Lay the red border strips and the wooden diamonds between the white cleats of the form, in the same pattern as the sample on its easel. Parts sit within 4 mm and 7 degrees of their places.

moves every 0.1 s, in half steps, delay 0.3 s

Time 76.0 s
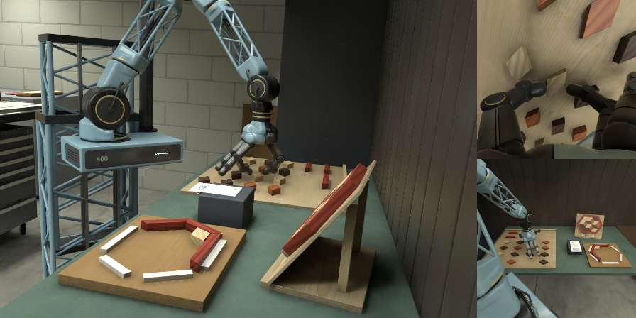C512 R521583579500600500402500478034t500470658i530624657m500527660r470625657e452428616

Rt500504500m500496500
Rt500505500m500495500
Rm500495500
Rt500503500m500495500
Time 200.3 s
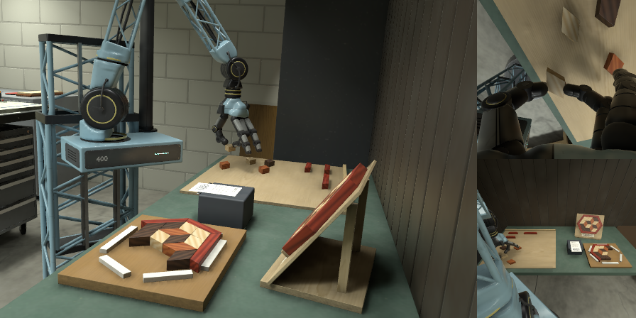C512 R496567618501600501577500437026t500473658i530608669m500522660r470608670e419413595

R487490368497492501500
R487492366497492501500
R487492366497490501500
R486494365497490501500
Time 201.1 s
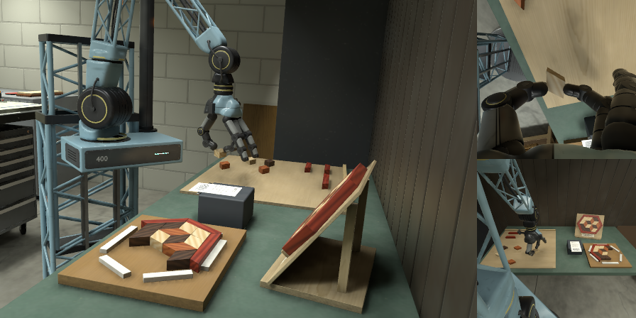C512 R490562566500600502585501447026t500473658i530608669m500522660r470608670e409411587

R488500364497492501500
R488500364496490500500
R487500366496490500500
R486500365497490501500
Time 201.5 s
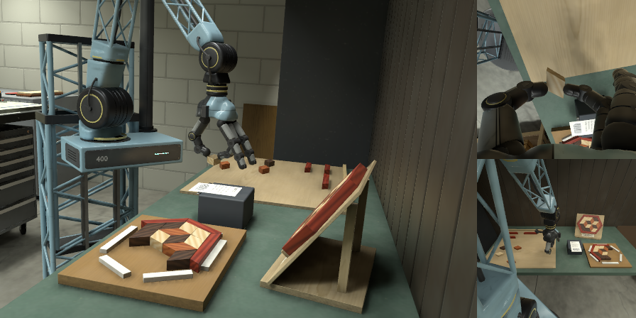C512 R486562538501600502588500453026t500473658i530608669m500522660r470608670e413412581

R487502366497492501500e545518450
R488504364498492499500e544522448
R487502366498490499500e539524441
R486504365498490499500
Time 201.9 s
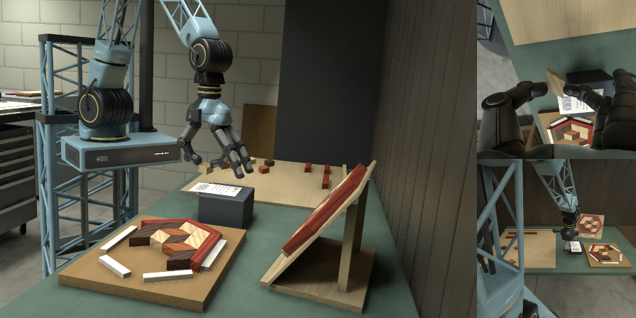C512 R483562510500600502591501460026t500473658i530608669m500522660r470608670e420415572

R487504366497492501500
R487506368497492501500
R487506368498490499500
R487508368498492499500
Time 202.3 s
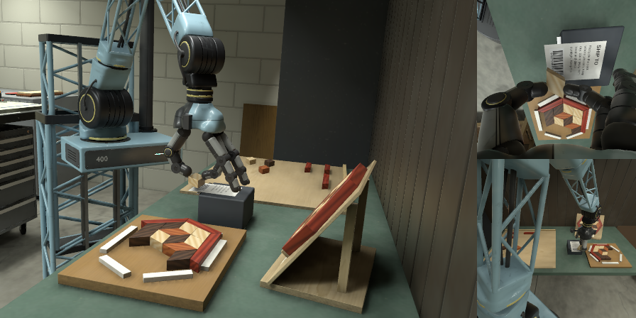C512 R479562478500600502594500466026t500473658i530608669m500522660r470608670e430422555

R487510368498492499500
R488512371498494499500
R486516374498494499500
R488520384
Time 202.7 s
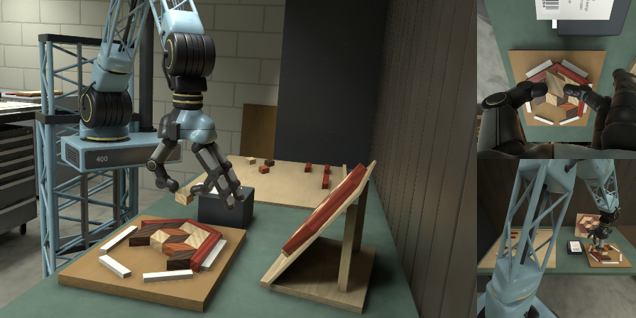C512 R476564454500600502596500472026t500473658i530608669m500522660r470608670e434428542

R491524405
R494528429
R496528461
R500526485
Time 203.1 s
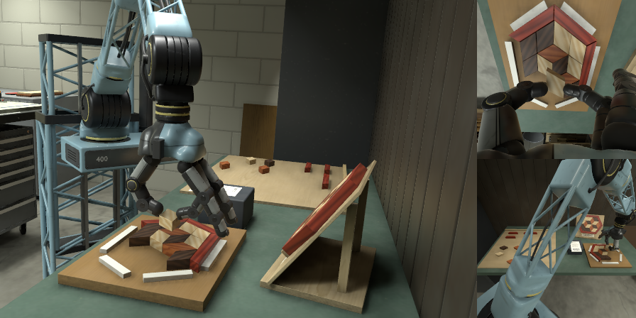C512 R472568426500600502597500476026t500473658i530608669m500522660r470608670e438442520

R501516498
hold
hold
R499498502498498499500
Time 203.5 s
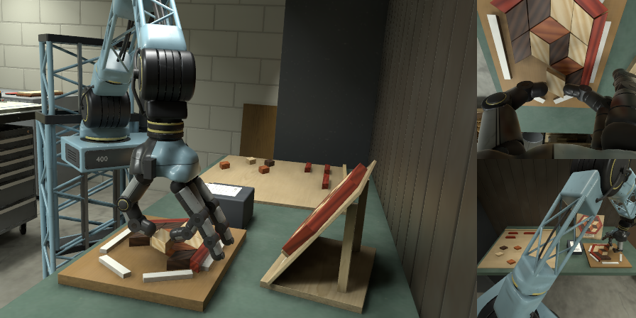C512 R472573421500600502597500476026t500473658i530608669m500522660r470608670e439447516

hold
hold
hold
hold
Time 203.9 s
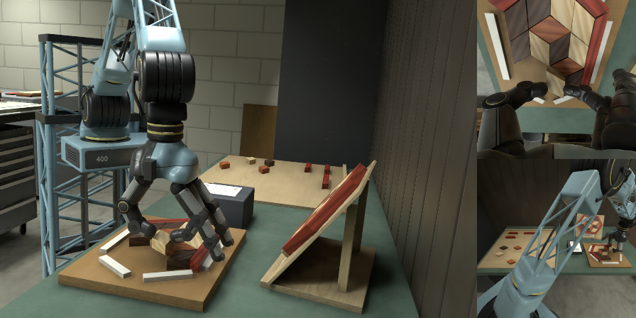C512 R472574421501600501597499476026t500473658i530608669m500522660r470608670e439446516

R501502498
R502506496
R502508496
R500506496500498500500
R499508497
R500510500
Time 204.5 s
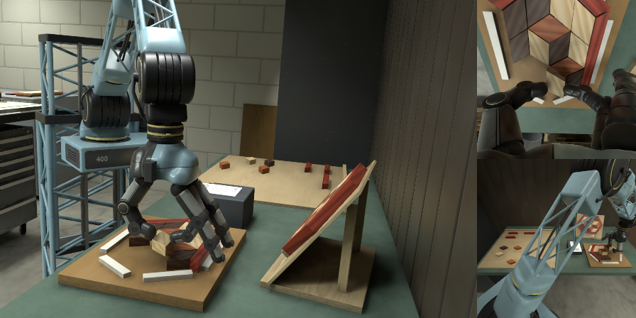C512 R472574420501600500597499476026t500473658i530608669m500522660r470608670e439447515

R502512501
R502510501
R502510501
R502510501
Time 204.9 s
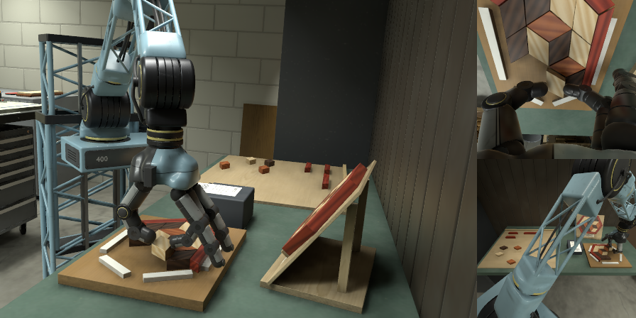C512 R472576420501600501597499477026t500473658i530608669m500522660r470608670e439448514

R502510501
R502508501
hold
hold
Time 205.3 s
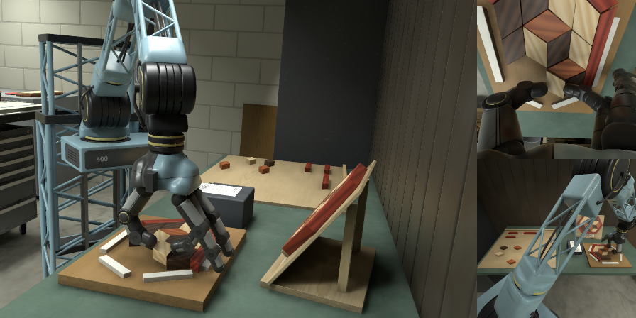C512 R472578420501600500597499477026t500473658i530608669m500522660r470608670e439449514

hold
Rm500497499
Rt500501500m500499500
Rt500499500m500501500
hold
Rt500498500m500502500
Rt500497500i500505496m500505500r500505496
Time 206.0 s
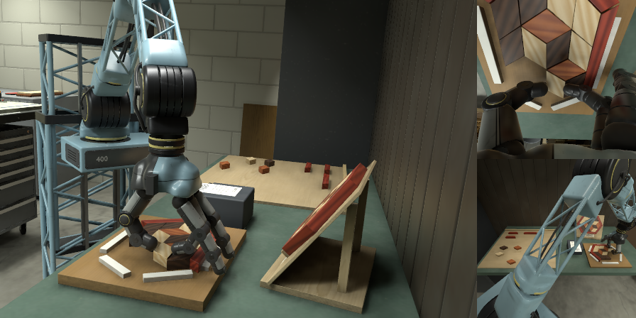C512 R473579420501600500597499477026t500473658i530608669m500522660r470608670e440449513

Ri500507495r500507495
Ri500506496r500506496
hold
hold
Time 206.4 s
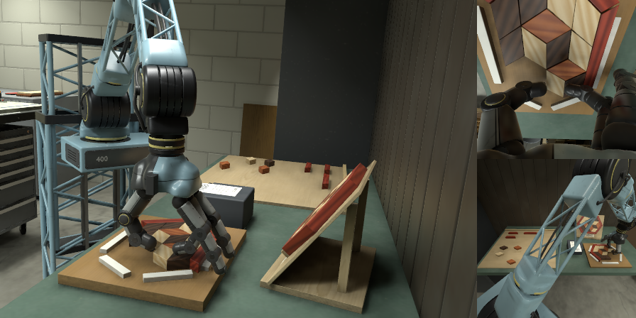C512 R473579420501600500597499477032t500470658i530612667m500526660r470612667e440449513

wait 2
R499484506m500501500
R500466518t500501500e502480525
R503454550500502500500i500504497m500500499r500504497
R507458585499504502500i500507495m500499500r500507495
R508462610499506502500i500507494r500507494
